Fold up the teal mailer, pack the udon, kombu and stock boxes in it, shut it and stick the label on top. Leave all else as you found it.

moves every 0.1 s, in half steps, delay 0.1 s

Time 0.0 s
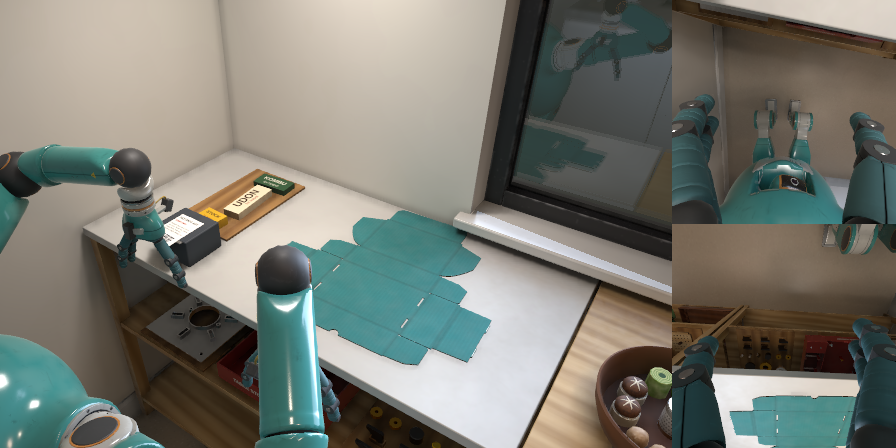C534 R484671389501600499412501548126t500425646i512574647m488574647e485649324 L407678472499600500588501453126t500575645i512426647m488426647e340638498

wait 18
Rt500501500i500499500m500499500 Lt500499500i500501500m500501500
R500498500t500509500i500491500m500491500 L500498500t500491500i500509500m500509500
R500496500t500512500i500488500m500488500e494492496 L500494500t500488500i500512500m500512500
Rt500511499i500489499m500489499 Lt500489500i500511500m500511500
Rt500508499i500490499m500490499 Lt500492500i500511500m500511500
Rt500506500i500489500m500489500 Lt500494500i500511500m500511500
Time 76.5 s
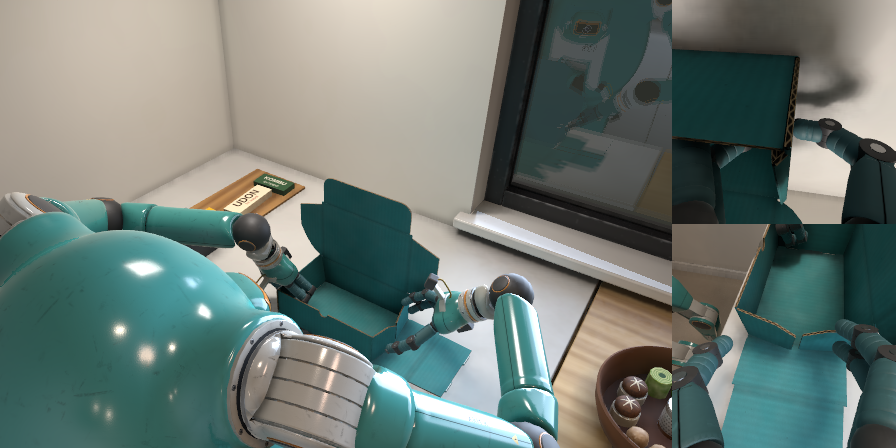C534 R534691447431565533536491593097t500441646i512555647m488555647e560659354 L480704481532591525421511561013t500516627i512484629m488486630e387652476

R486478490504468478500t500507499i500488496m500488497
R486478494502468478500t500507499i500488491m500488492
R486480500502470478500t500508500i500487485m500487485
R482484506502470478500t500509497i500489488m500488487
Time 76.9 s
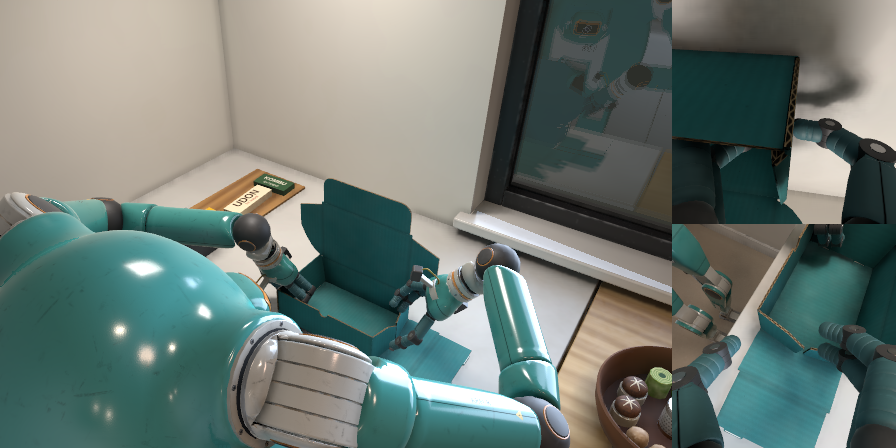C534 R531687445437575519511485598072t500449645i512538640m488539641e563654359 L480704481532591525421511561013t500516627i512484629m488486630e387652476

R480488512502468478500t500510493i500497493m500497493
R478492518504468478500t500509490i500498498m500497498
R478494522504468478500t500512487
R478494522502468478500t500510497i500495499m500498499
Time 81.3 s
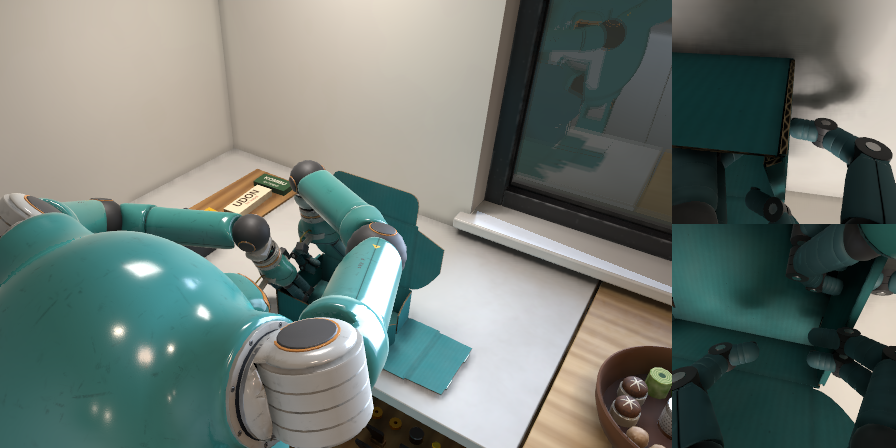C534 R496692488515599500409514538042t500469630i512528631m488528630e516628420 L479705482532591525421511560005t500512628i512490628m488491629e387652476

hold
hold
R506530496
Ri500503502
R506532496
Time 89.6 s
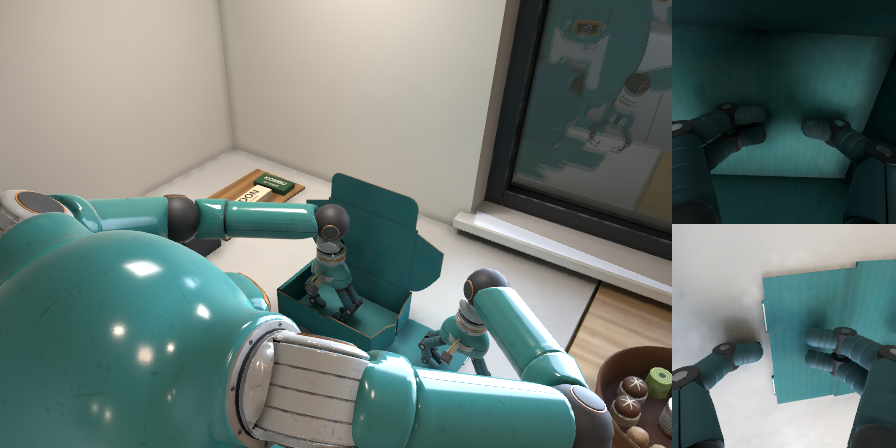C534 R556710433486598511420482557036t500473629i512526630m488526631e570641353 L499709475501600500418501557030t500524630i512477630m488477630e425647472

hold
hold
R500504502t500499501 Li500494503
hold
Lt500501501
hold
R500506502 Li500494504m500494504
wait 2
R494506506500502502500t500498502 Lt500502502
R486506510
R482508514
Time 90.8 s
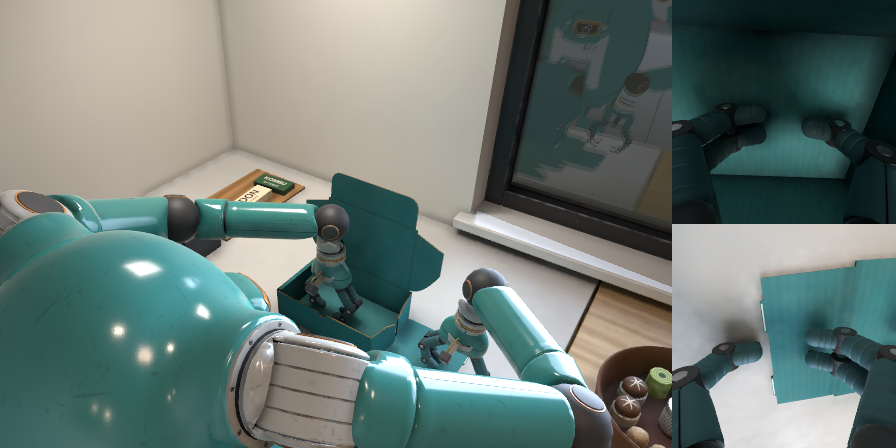C534 R555710433486599511420483558037t500472629i512526630m488526631e570641354 L499709475501600500418501557030t500524629i512477630m488477630e424647472

R482506512 Li500493504
R488502508
R492496506t500501501
R494488506t500503500
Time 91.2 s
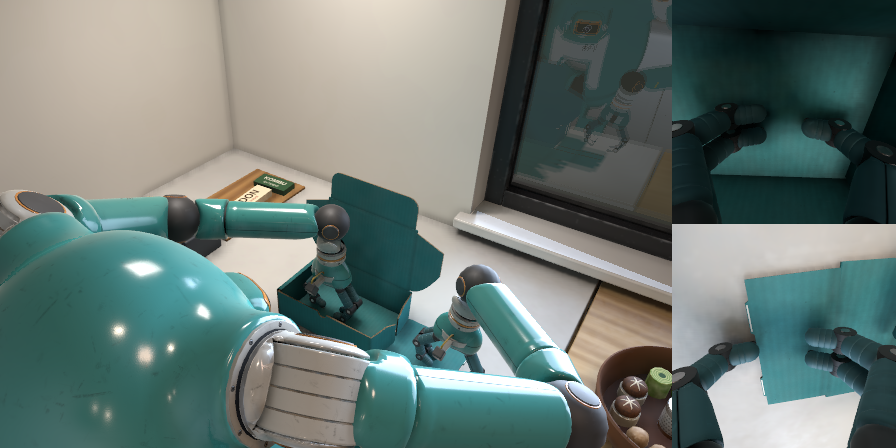C534 R553709435487599510420483558040t500469631i512526630m488526631e570641356 L499709475501600500418501557030t500524629i512477630m488477630e424647472

R494480506 Lm500493504
R492468510t500505499
R486460514t500506498
R478456520t500508497
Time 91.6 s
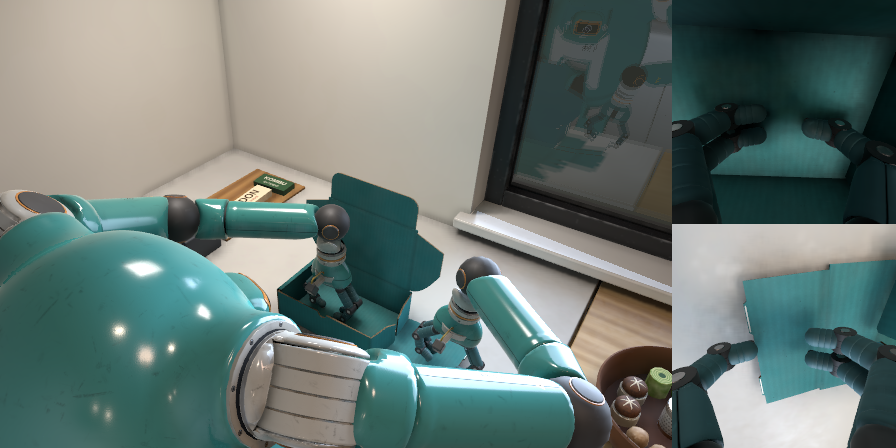C534 R552704435486599510421483558042t500467632i512526630m488526631e570640356 L499709475501600500418501557030t500524629i512477630m488477630e424647472

R468458524t500509497
R460462532504498508500t500510496 Li500492505
R454472537508498512500t500510497
R454486537512500516500t500509498 Lm500493505
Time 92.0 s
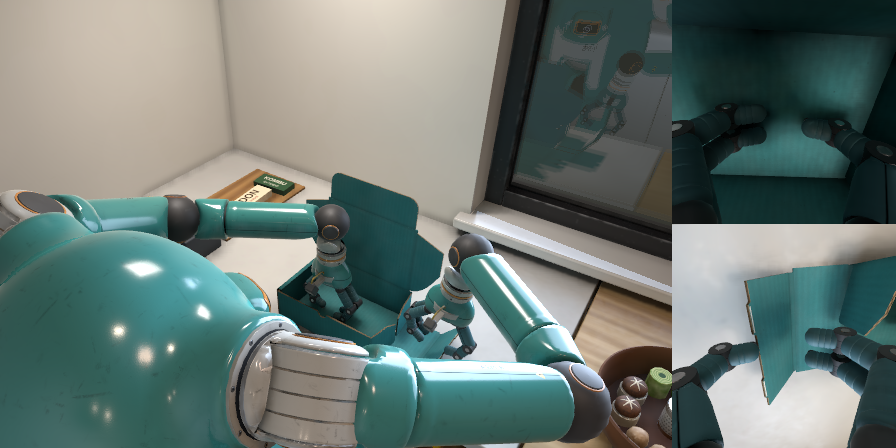C534 R547694439484598512421480558038t500471628i512526630m488526631e571637359 L499709475501600500418501557030t500524629i512477630m488477630e424647472

R460498532512500520500 Lt500503502
R470510524510500518500
R486514514508500514500t500496503i500503500m500503500
R524504486502500502500t500492505 Lm500492504
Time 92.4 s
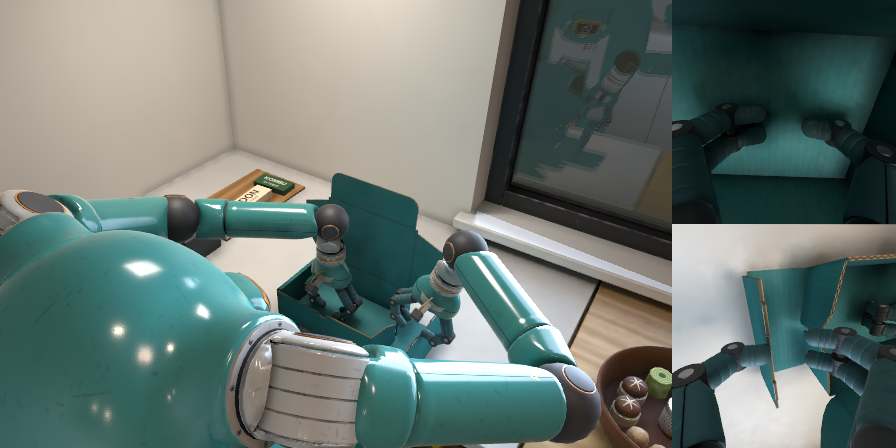C534 R539693445473594519424467556029t500481625i512526630m488526631e569640361 L499709475501600500418501557030t500524630i512477631m488477631e424647472

R562496457494500494500t500489505i500504500m500503500
R567506453496500494500t500489503i500504500m500504500
R550530461t500493501i500502500m500502500
R526550476502500504500t500494503i500504503m500505503 Li500491504
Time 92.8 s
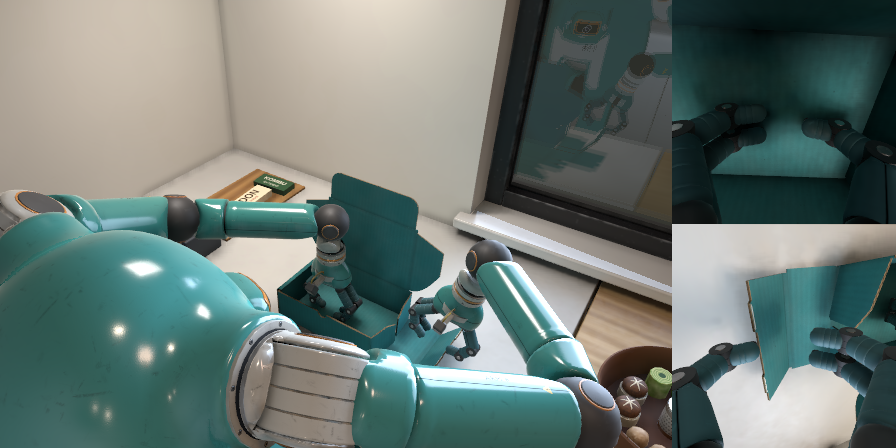C534 R550695437476595518423470556046t500468630i512531631m488531631e572638353 L499709475501600500418501557030t500524630i512477631m488477631e424647472

R508554490506500510500t500497503i500505506m500505506
R492540502510500514500t500497505i500506506m500506506
R478520512514500518500t500498504m500503504
R460504524518500520500t500497505i500504505m500504505 Lt500503501
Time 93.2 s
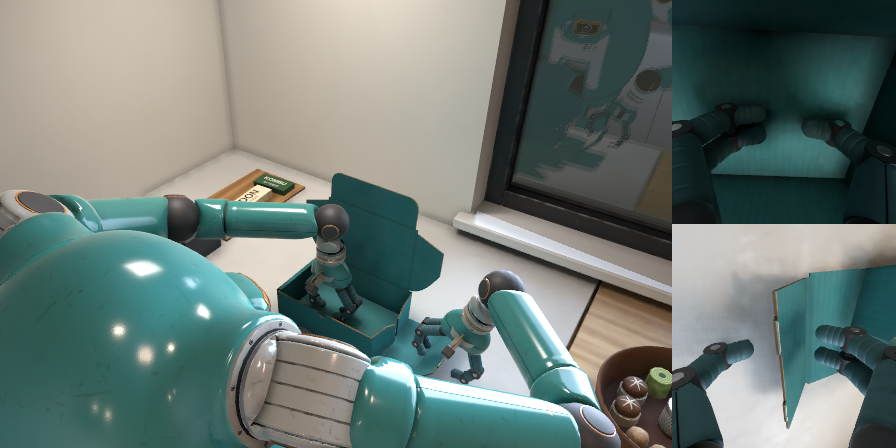C534 R550703435468592523426461554057t500463635i512537637m488537637e571642348 L499709476501600500418501557030t500524630i512477631m488477631e424647472

R448494529524498522500i500502503m500502503 Lm500492504
R452484525528498520500t500495507i500505507m500505507
R462478516528498520500t500498503i500502503m500502503e494516470
R476464508524498522500t500495505i500505505m500505505
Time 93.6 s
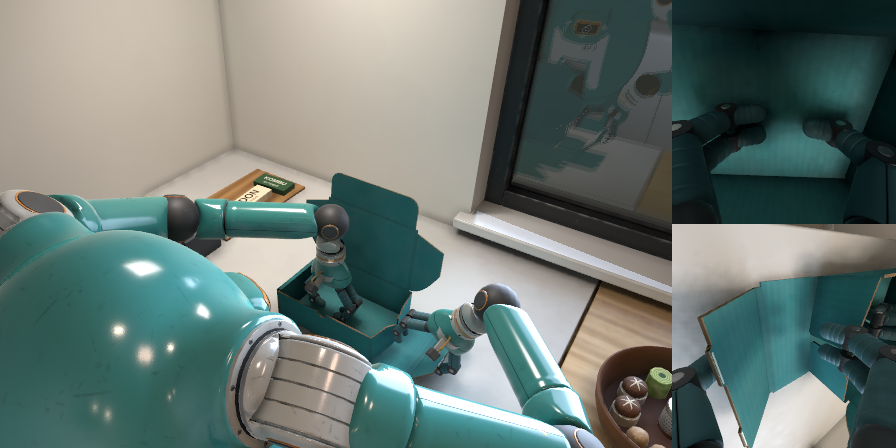C534 R540701440455581539432441544067t500458642i512542643m488542643e568648344 L499709476501600500418501557031t500525629i512476630m488477630e424647472

R488450504522498526500t500500502i500501503m500501503
R486444504524498524500t500496503i500505503m500505503 Li500491505
R480444508524496520500t500497502
R476448514522496520500m500503500
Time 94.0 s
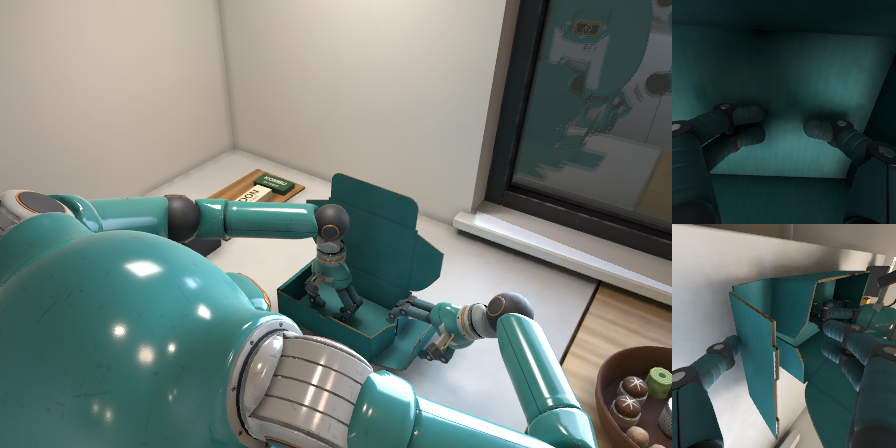C534 R537689441443564551442424531081t500449645i512546647m488547647e567649338 L499709475501600500418501557033t500526630i512475631m488476631e424647472

R472454518518496522500i500501500 Lt500500501i500493504
R470464522516496522500t500504501 Li500496502m500496502
R466472524514496522500t500504500 Lt500496499i500502500m500502500
R464480526512496520500t500504500 Lt500494498i500505499m500505499
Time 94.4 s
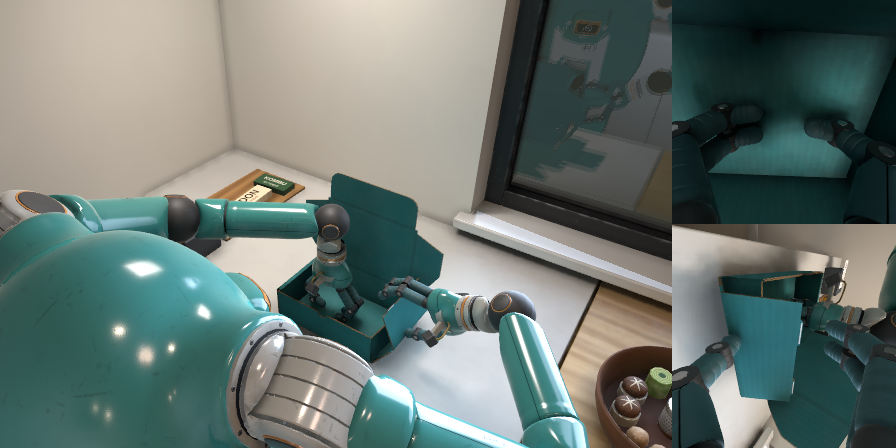C534 R531679445434549557453414519083t500449646i512548647m488548647e565653337 L500709475502600500418502557035t500526630i512474631m488474631e424647472

R466490524512496518500t500501500 Lt500492497i500508498m500508498
R480506514510498516500t500505500i500496500m500496500 Lt500492497i500508498m500508498
R496524504508498512500t500506500i500495500m500494500 Lt500495498i500505499m500505499
R502536500506498510500t500506499i500494500m500494500 Lt500499501i500502501m500502501
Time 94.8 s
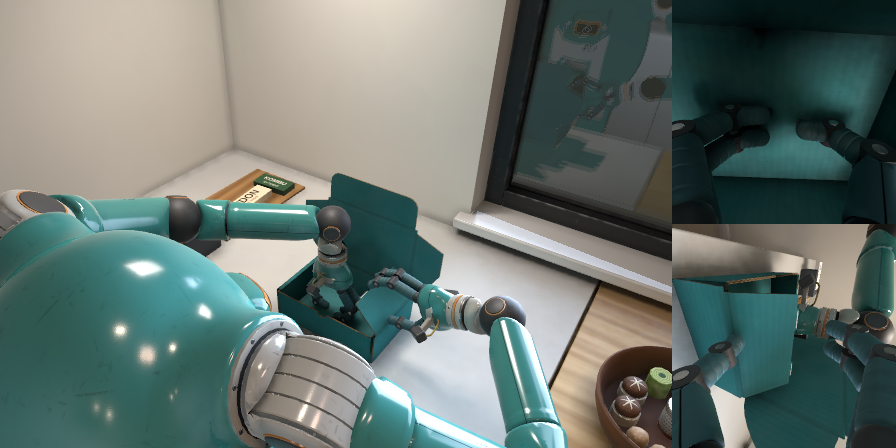C534 R526677448428537559463408512079t500452646i512547647m488548646e561660340 L500710475501600500418501557021t500519626i512480628m488480628e425648472

R502540500506498510500t500505499i500494500m500494500 Lt500502502i500499502m500499502
R498532504t500506500i500494500m500494500 Lt500504503i500497503m500497503
R494520506504500504500t500506500i500494499m500493499 Lt500505503i500496503m500496503
R494512508t500506500i500495498m500494498 Lt500506503m500495503
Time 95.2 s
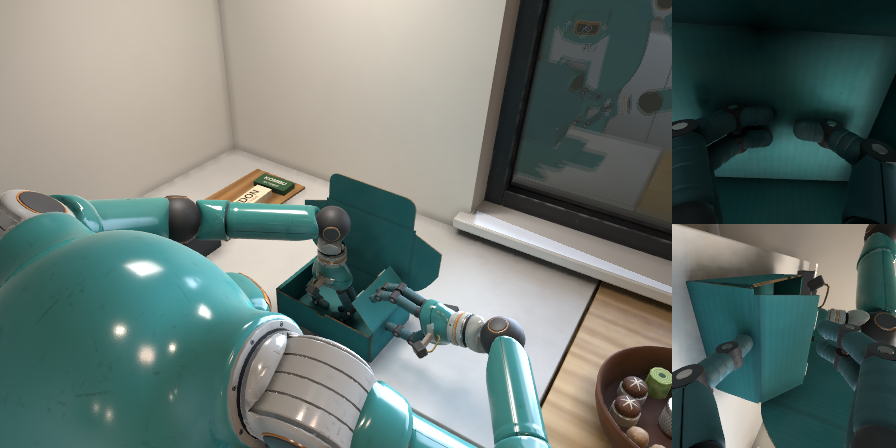C534 R526685448425530560468405507061t500461645i512539647m488539646e557665340 L500710475501600500418501557017t500517626i512483627m488483627e425648472

R492510508t500505499i500496498 Li500495503
R492510508t500504499i500497498m500497498
R492510508t500504499i500497498m500497498 Lt500504503
R492510508498498500500t500504499i500497498m500497498 Lm500496503
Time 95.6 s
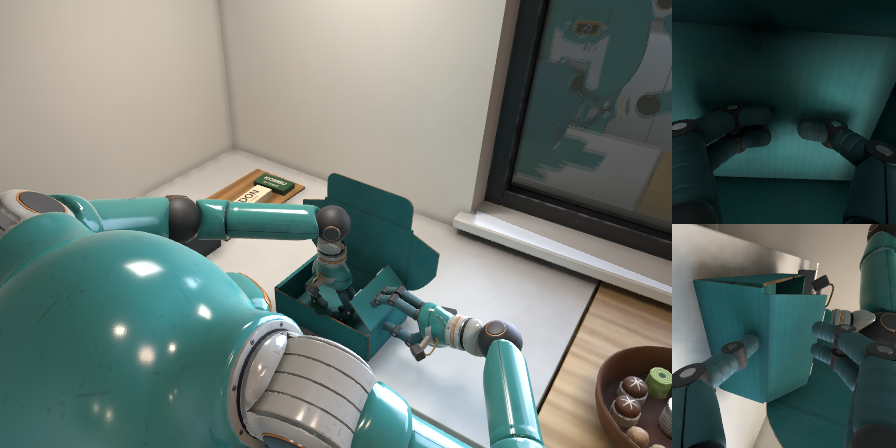C534 R526686449425529560468405506051t500467644i512534645m488534644e555667341 L500710476501600500418501557021t500520627i512482628m488482628e425648472

R492510508498500498500t500504499
R494508506498500498500t500504498i500497498m500498498
R496508506498500498500t500501499i500499499m500499499e506494504 Li500497502
R498508506496500496500t500503498i500497498m500497498
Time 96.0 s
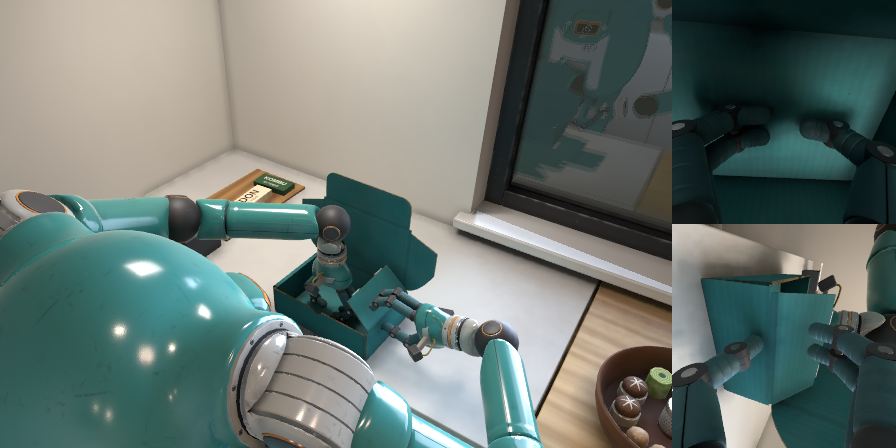C534 R525688450426531560467406508043t500471642i512531642m488530642e555667342 L499710476501600500418500557025t500522628i512480628m488480628e425647472

R500508504494502492500t500501499i500500499m500499499 Lt500502502i500497502
R498508502492502488500t500504498i500497498m500497498
R498508502488502482500t500504498i500497498m500497498 Lm500497502
R496510504486504474500t500504498m500497498
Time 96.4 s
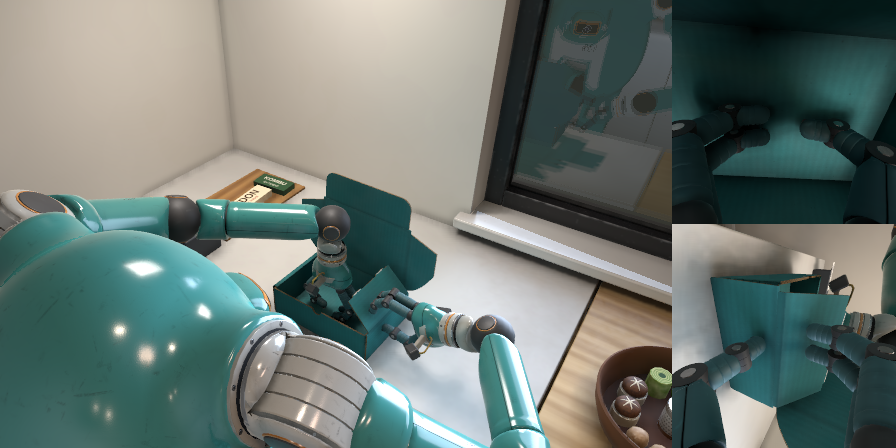C534 R524690450429539559461409513036t500474640i512528640m488527640e557664342 L499710476501600500418501557025t500522627i512480628m488480628e425648472

R496514506486506468500t500503498i500497499
R496518504486506466500t500502498i500497499m500498499
R496520504486506464500t500497500i500499499m500502500
R496522504486508464500t500493502i500502500m500505501
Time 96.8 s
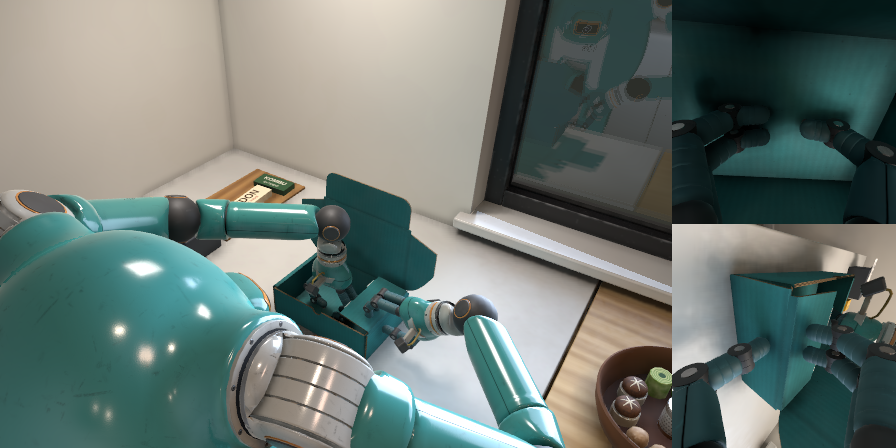C534 R524693451443560556442422524032t500478637i512528639m488525638e563657344 L499710476501600500418501557025t500522627i512480628m488480628e425648472

R498522502486508464500t500489502i500504500m500508501
R500520502488508470500t500489502i500505501m500508501
hold
Rt500497500i500499500m500502499
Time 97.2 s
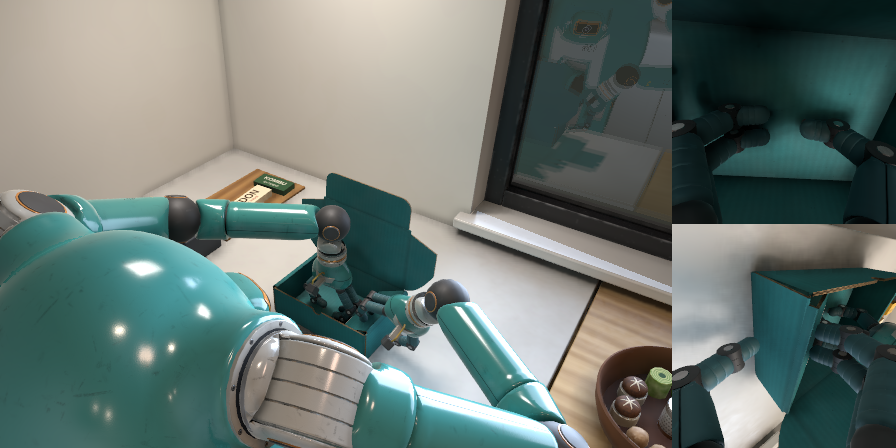C534 R523697452461576553428440534051t500466640i512536639m488533639e566652348 L499710476501600500418501557025t500522627i512480628m488480628e425648472

hold
R502500502t500500499 L502500502500500500500
Rt500500499i500498499m500500499
Ri500497499 L500502500
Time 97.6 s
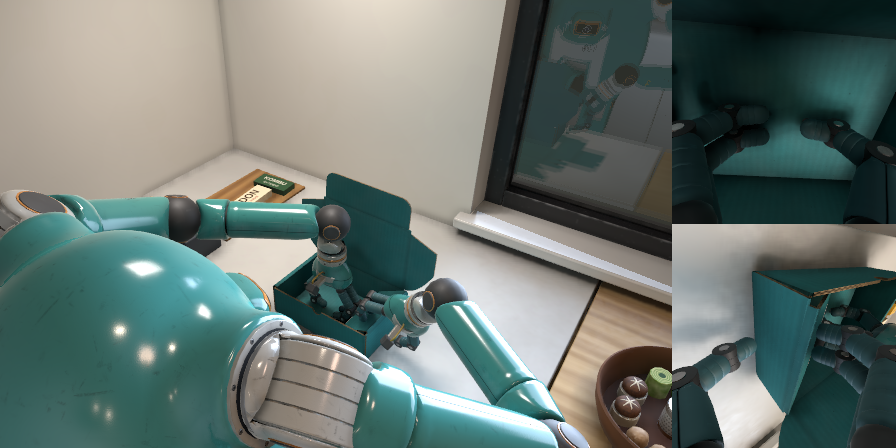C534 R523697452462576553428440534053t500465639i512536639m488534638e566652349 L500710476501600500418501557027t500523628i512479629m488479629e425648472

Rt500501499i500497499m500499499 Lm500498501
Rt500501499i500497499m500499499
Rt500501498i500498498
Ri500498498m500499498
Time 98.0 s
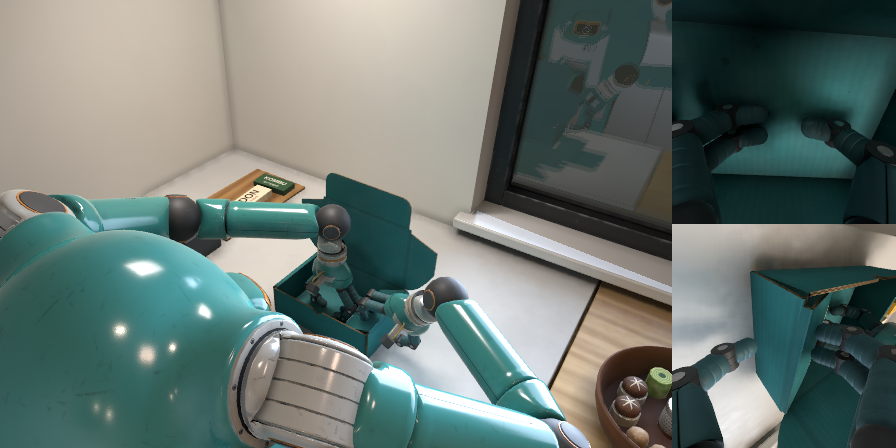C534 R524696452462576553427440534051t500466638i512535638m488533637e566652349 L500709476501600500418501557028t500524629i512478630m488478630e425647472

R498506498
Rt500500499i500498499
R498506498498500498500t500500499i500497499m500500499
R500514498494504486500t500500499i500497499m500500499
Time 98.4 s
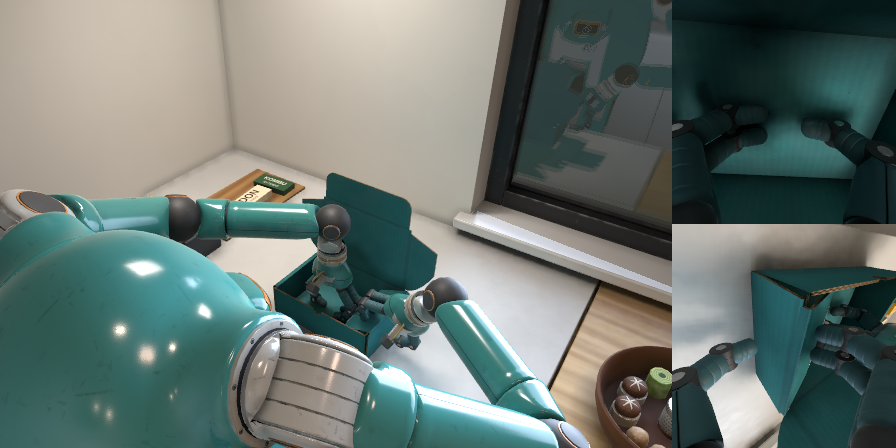C534 R523697452462576553427440534050t500467636i512535636m488532635e566652349 L500709476501600500418501557028t500524629i512478630m488478630e425647472

R500520498490506474500t500501498i500497498m500500498
R500522498488508470500m500499498
R500524498488508468500t500501498i500497498
R502524498486510466500t500502498i500496498m500498498
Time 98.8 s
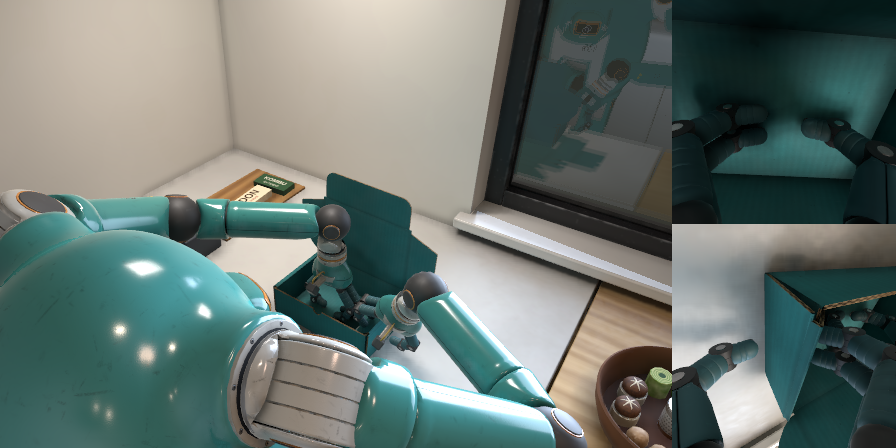C534 R524699451476584549421453540048t500468634i512534634m488531634e565651353 L500709476501600500418501557028t500524629i512478630m488478630e425647472

R504522500486512466500t500503498i500495498m500498498
R506520500490512468500i500495498m500497498
R506518498492510472500t500503498i500494497m500496497
R508518498492508478500t500507495i500489497m500492497
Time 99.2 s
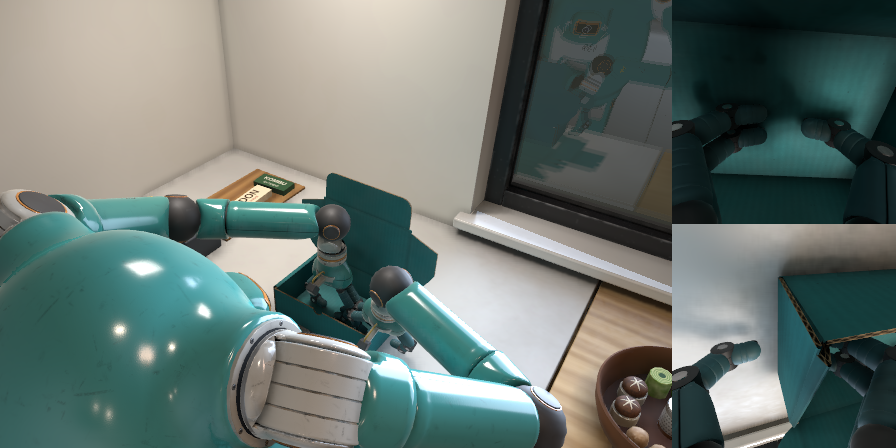C534 R524704451503591542416479551043t500471631i512532631m488529631e563652362 L500709476501600500418501557029t500524629i512478630m488477630e425647472

R510518496494506484500t500507496m500492498
R508514496
Rt500503499i500493499m500495500
Rt500503499i500493498m500495499
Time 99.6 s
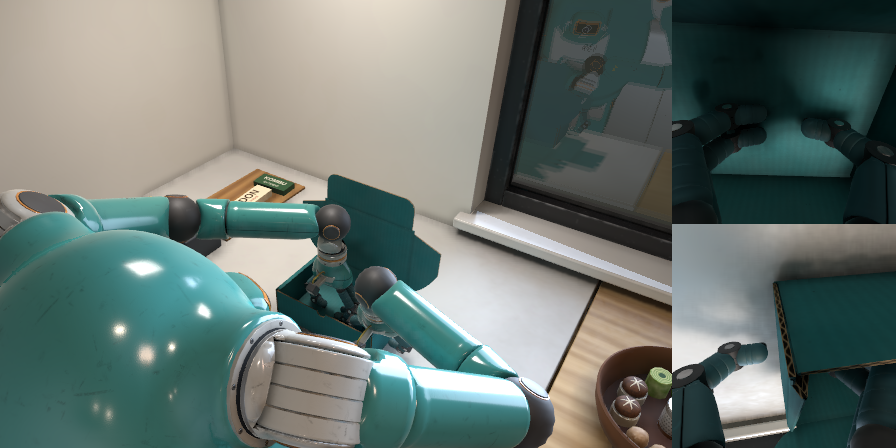C534 R525705451512591539417488554031t500477627i512526629m488524629e561653367 L500709476501600500418501557029t500524629i512477630m488477630e425647472

Rt500504499i500493499m500495499
Rt500504499i500492499m500494499
Rt500505499i500492498m500493499 L498504502
Rt500505499i500491498m500493499
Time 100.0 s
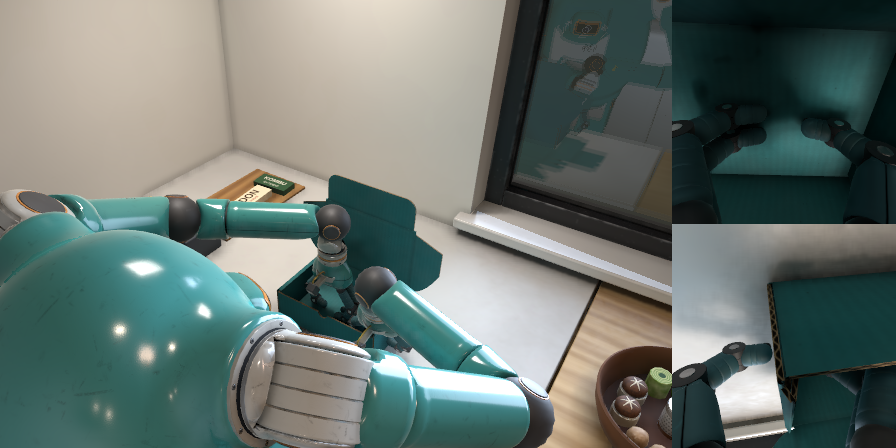C534 R525706451512591539417488554021t500482626i512521629m488519628e560654367 L500709476501600500418501557029t500524629i512477630m488477630e425647472

Rt500505499i500491498m500493498
Rt500506499i500491498m500492498
Rt500507498i500490497m500492497
Rt500507497i500490496m500491497
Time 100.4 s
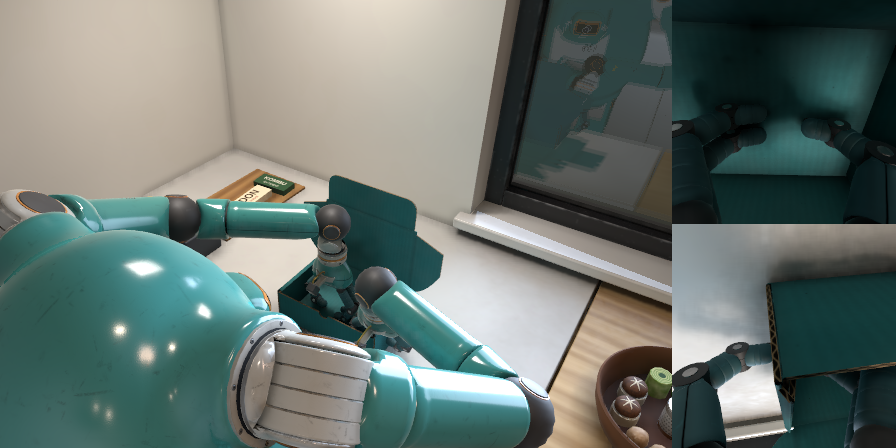C534 R525706451513591539417488554016t500484626i512518630m488517629e561653367 L500709476501600500418501557029t500524629i512477630m488477630e425647472

Rt500508497i500489496m500490496
Rt500509497m500490496
Rt500509496i500489495m500490495
Rt500510496i500489495m500489495
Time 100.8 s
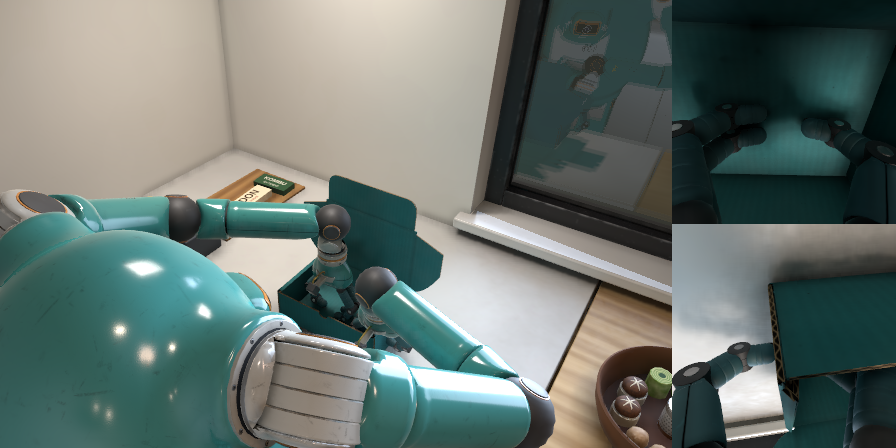C534 R526706451513591539417489554013t500486626i512516630m488515629e561653367 L500709476501600500418501557029t500524629i512477630m488477630e425647472

hold
hold
hold
L498488502i500499501
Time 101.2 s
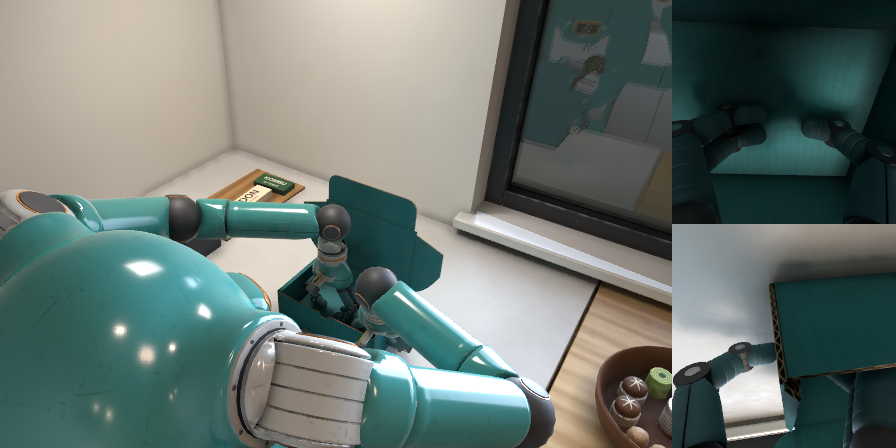C534 R526706451513591539417489554012t500486626i512515630m488515630e561653367 L500709476501600500418501557029t500524629i512477630m488477630e425647472

L498468502t500503501i500497501m500497501
L502436500t500505500i500495500m500495500
L504414500t500506500i500494500m500494500
L514410498502504502500
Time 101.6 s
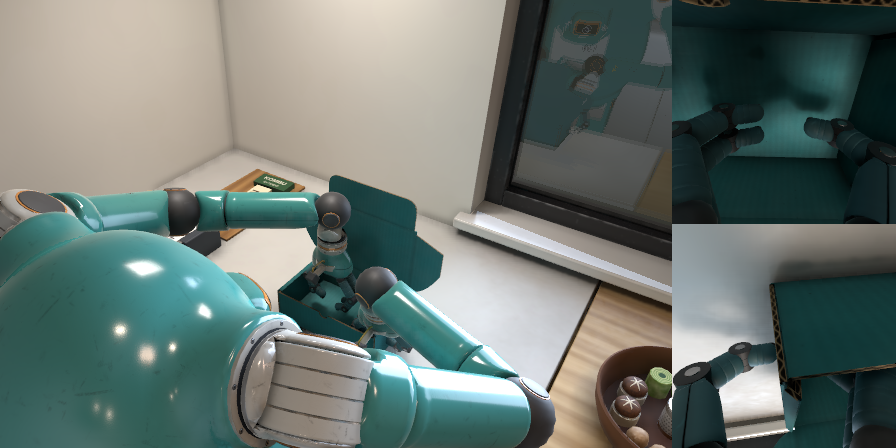C534 R526706451513591539417489554012t500486626i512515630m488514630e561653367 L500700476501600500418501557036t500527630i512474631m488474630e425645474

L530422494506508506500
L558446487512514510500
L580470483516520512500
L590488477516520514500
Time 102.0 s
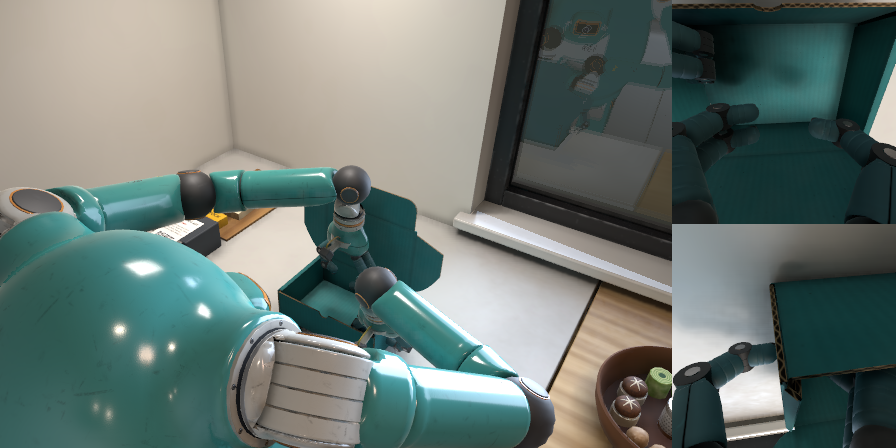C534 R526706451513591539417489554011t500486626i512515630m488514630e561653367 L506686475498600505422495562043t500531629i512471631m488471630e434635474

L586498473514518512500
L566512475510512506500
L542522482506506502500
L520522492
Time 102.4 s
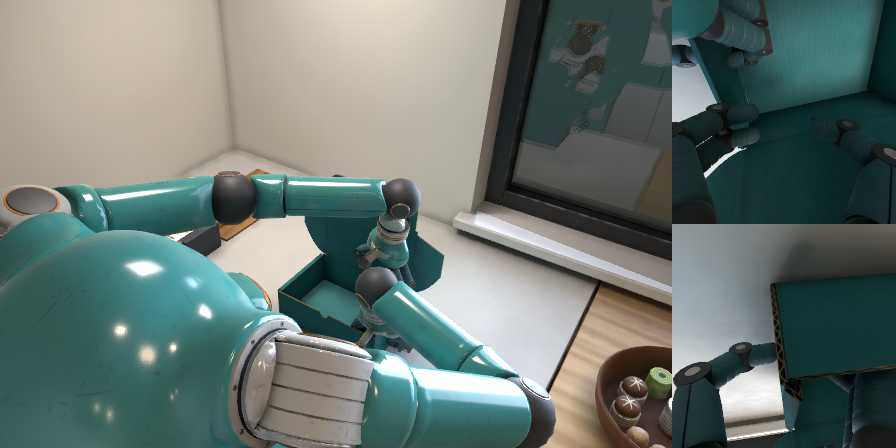C534 R526706451513591539417489554011t500487626i512515630m488514630e561653367 L525686469491598516431482570043t500531630i512471631m488470630e454628459

L506516498
hold
L500504502
Rt500508497i500489494m500489494
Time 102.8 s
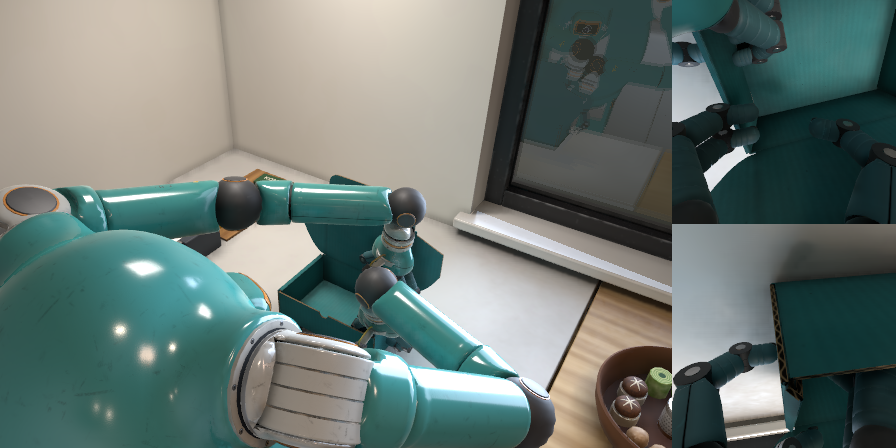C534 R526706451513591539417489554011t500487626i512515630m488514630e561653367 L526688468491598517432481571043t500531630i512471631m488470630e457628456

hold
hold
hold
L498500498
hold
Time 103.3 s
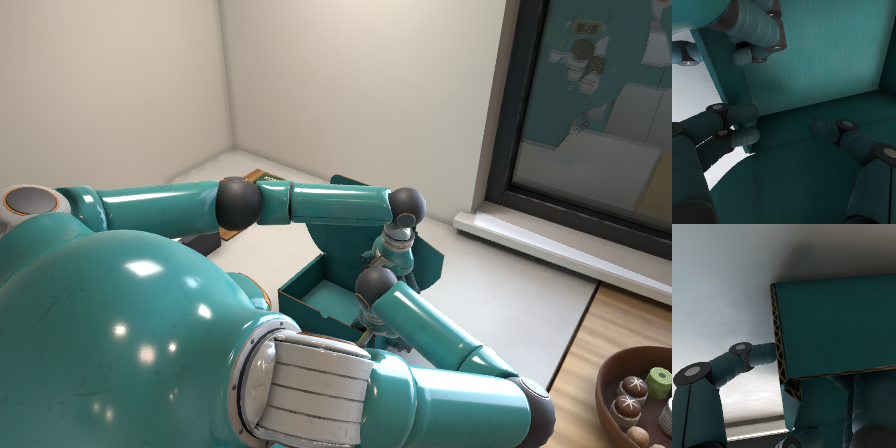C534 R526706451513591539417489554011t500487626i512515630m488514630e561653367 L526689468491598517432482571043t500531630i512471631m488470630e457629456

hold
hold
L500506500
L498512500500502500500
L498514500
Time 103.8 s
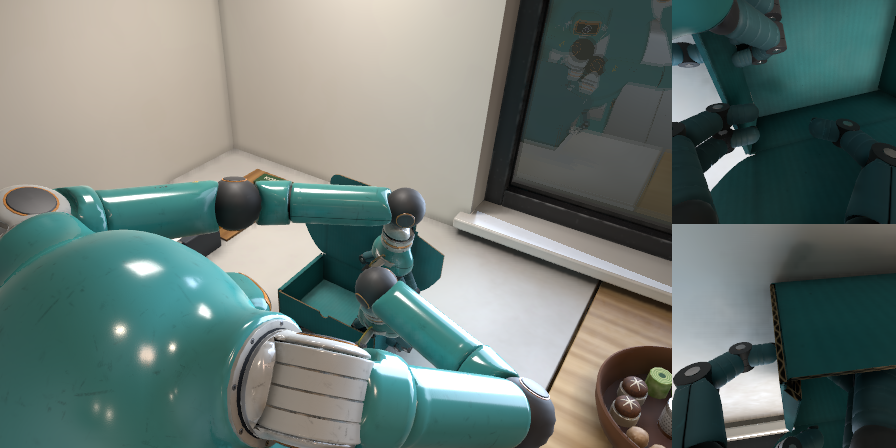C534 R526706451513591539417489554011t500487626i512515630m488514630e561653367 L526689468491598517432482571043t500531630i512471631m488470630e457629456

L498512502
L498514502
L498518504
Rt500509497i500489494m500489494 L498520504m500499501
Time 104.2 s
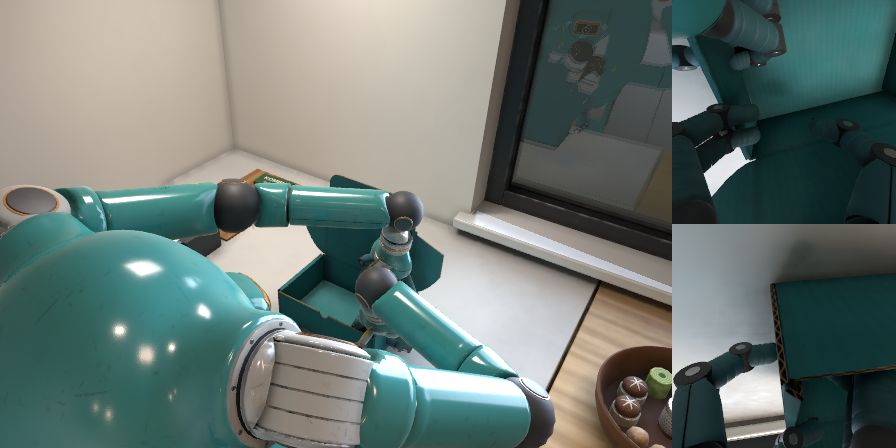C534 R526706451513591539417489554010t500487626i512514630m488513629e561653367 L526690468492598517432482571042t500531630i512471630m488471630e456630457

L496522504
L496524504i500498502m500498502
Rt500509497i500491495m500490494 L496526504m500497503
L496528504i500497503
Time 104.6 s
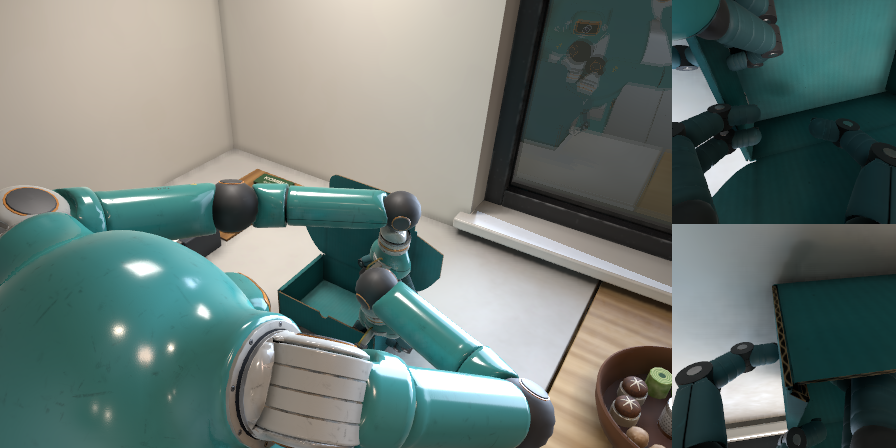C534 R526706451513591538417489554005t500488626i512510629m488511629e561653366 L526691468493599515432484572041t500531630i512472629m488472629e455631457

L496530504m500496504
Li500496504
hold
Li500495504m500495505
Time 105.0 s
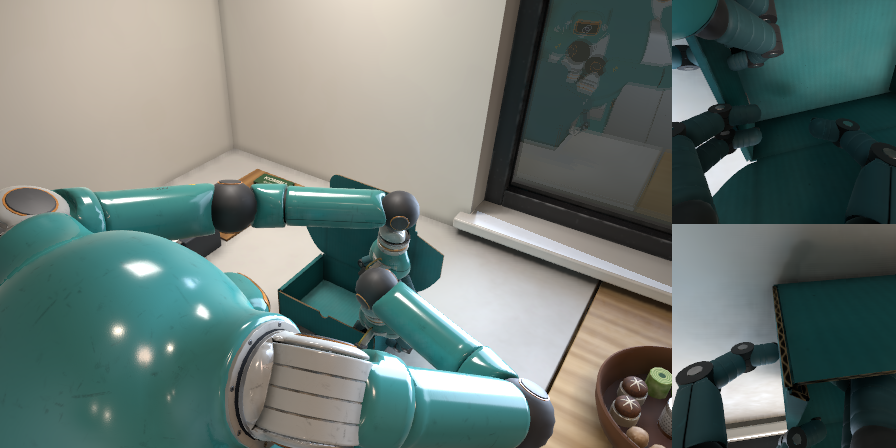C534 R526706451513591538417489554005t500488626i512510629m488510629e561653366 L526691468495599514432486572041t500531630i512473629m488473629e455631458

hold
Lm500495505
Li500495503m500495504
Lm500495504
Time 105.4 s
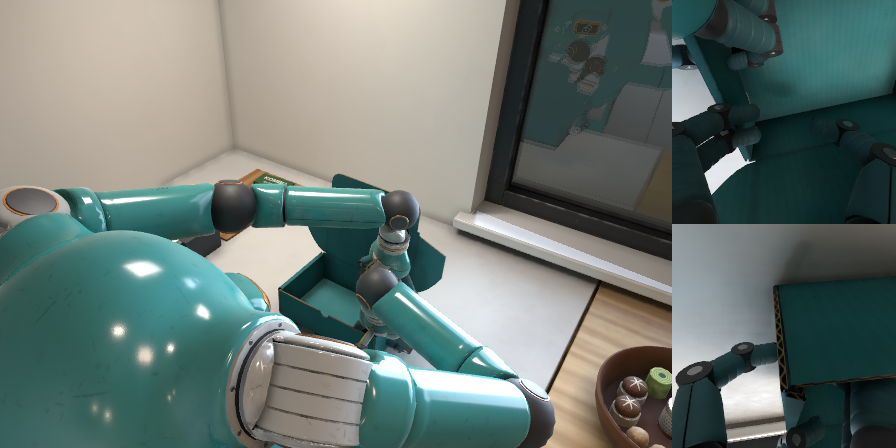C534 R526706450513591538417489554005t500488626i512510629m488510629e561653366 L526691468495599514432486572042t500531630i512471631m488472630e455631458

hold
hold
L494530504
Li500497502
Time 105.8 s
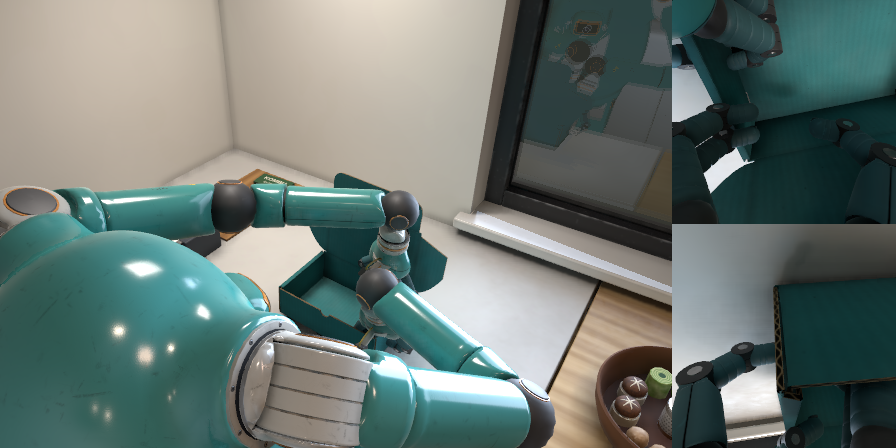C534 R526706450513591538417489554005t500488626i512510630m488510629e561653366 L526691468495599514432486572043t500531630i512470631m488471631e455631458

L492532504
hold
L494532504i500497501
Li500498501
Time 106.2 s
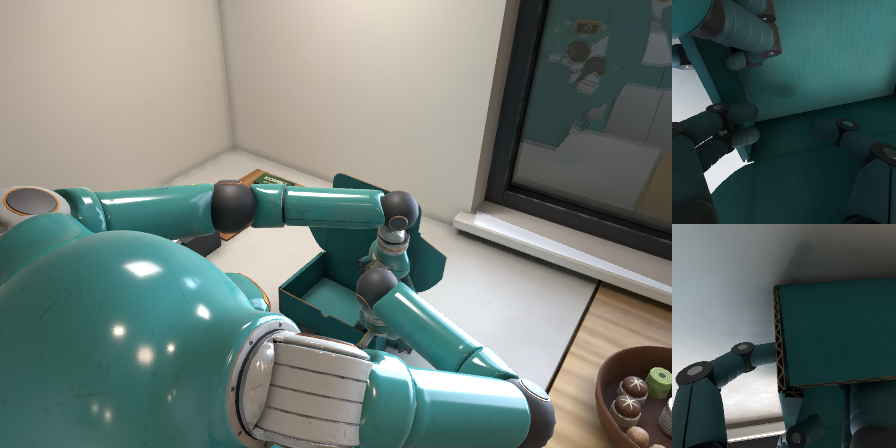C534 R526706450513591538417489554005t500488626i512510630m488510629e561653366 L526691468495599514432486572043t500531630i512470632m488470631e454631458

hold
hold
R502502502500500500500
Lm500497503
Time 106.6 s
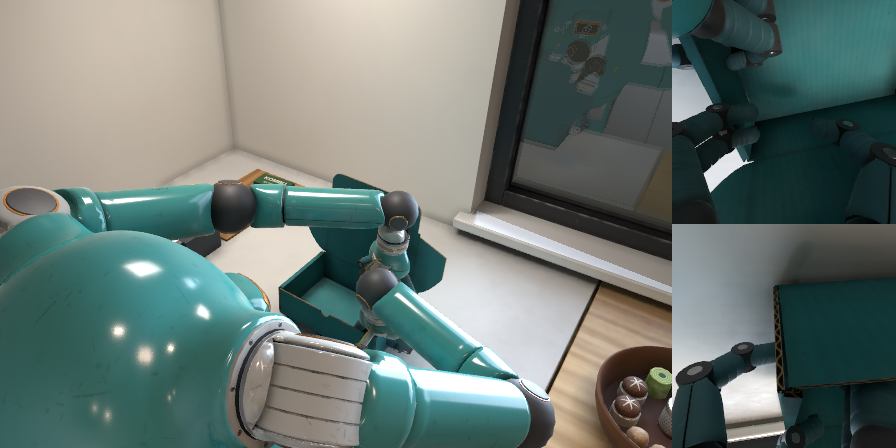C534 R526706450513591538417489554005t500488627i512510630m488510629e561653366 L526691468495599514432486572043t500531630i512470631m488470631e454631458

hold
hold
R502502502500500500500 Li500499501
hold
